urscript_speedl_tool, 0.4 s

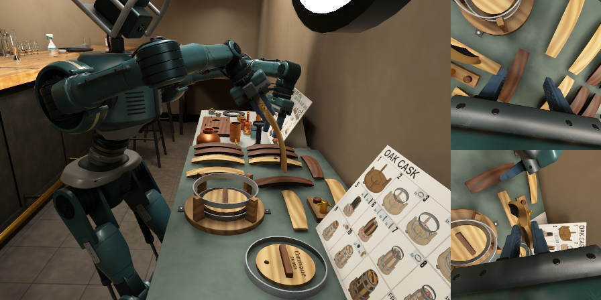R 134 235 914, 60 80 -1, 80 -60 -6, 20. L 168 328 1040, -22 97 -10, -31 3 95, 66. Base. Camera 531, 1 36 93, 100 -4 0

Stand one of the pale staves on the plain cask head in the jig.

speedl(in_tool([-0.236, 0.041, -0.005, 0.67, -0.55, 1.00]), a=5) # right
rq_move(254) # right
speedl(in_tool([-0.114, -0.051, 0.211, -0.07, -1.04, 0.40]), a=5) # left
rq_move(103) # left
set_base([0.000, 0.000, 0.000])
